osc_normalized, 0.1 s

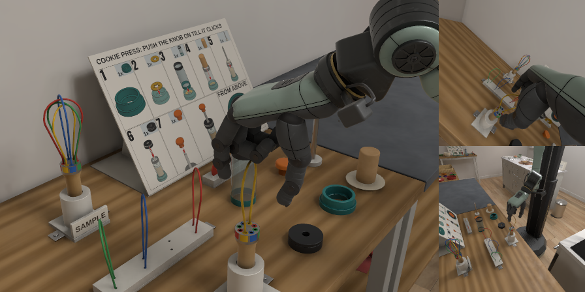R 589 247 225, 14 -1 -99, 99 -8 14, 45, tips 19 12 149, 19 100 150, 8 52 91, -13 48 79. Camera 398 775 567, 37 -80 -46, -91 -42 0

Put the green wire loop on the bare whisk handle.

[0.000, -0.001, 0.011, 0.000, 0.000, 0.000, 0.24, 0.000, 0.013, 0.000, 0.000, 0.000, 0.000, 0.000, 0.000, 0.000, 0.000, 0.000, 0.000]
